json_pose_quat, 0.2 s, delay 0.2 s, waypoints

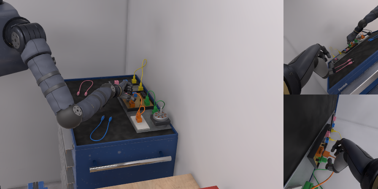R 562 -313 66, 80 -39 -46, 46 89 5, 14, tips 17 27 107, 17 67 108, 6 44 74, -10 40 66, -22 40 58. L 367 114 123, 50 -55 -67, -45 50 -74, 8, tips 17 -30 106, 18 -64 108, 6 -43 74, -10 -40 66, -21 -39 60. Base. Camera -522 -1375 841, 65 61 -45, 70 -71 6
{"right": {"position": [0.562, -0.313, 0.066], "rotation": [0.508, 0.214, 0.828, -0.103], "gripper": 0.014, "thumb": [0.017, 0.027, 0.107], "index": [0.017, 0.067, 0.108], "middle": [0.006, 0.044, 0.074], "ring": [-0.010, 0.040, 0.066], "little": [-0.022, 0.040, 0.058]}, "left": {"position": [0.367, 0.114, 0.123], "rotation": [0.148, -0.327, 0.853, -0.379], "gripper": 0.008, "thumb": [0.017, -0.030, 0.106], "index": [0.018, -0.064, 0.108], "middle": [0.006, -0.043, 0.074], "ring": [-0.010, -0.040, 0.066], "little": [-0.021, -0.039, 0.060]}, "base": [0.000, 0.000, 0.000]}

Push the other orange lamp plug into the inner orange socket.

{"right": {"position": [0.564, -0.314, 0.066], "rotation": [0.509, 0.212, 0.827, -0.106], "gripper": 0.005, "thumb": [0.018, 0.031, 0.107], "index": [0.018, 0.059, 0.108], "middle": [0.006, 0.043, 0.073], "little": [-0.021, 0.039, 0.059]}, "left": {"position": [0.367, 0.115, 0.122], "gripper": 0.009, "thumb": [0.017, -0.030, 0.107], "middle": [0.006, -0.043, 0.073]}}
